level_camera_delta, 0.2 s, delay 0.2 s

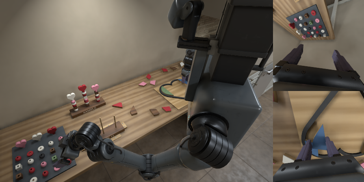R 429 837 1150, 0 100 0, -76 0 -65, 44. L -318 605 336, -70 71 9, -1 12 -99, 94. Base. Camera 903, -1 64 77, 100 1 0

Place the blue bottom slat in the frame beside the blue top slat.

R527506505500514500492 L500500500500500500500 B500500500
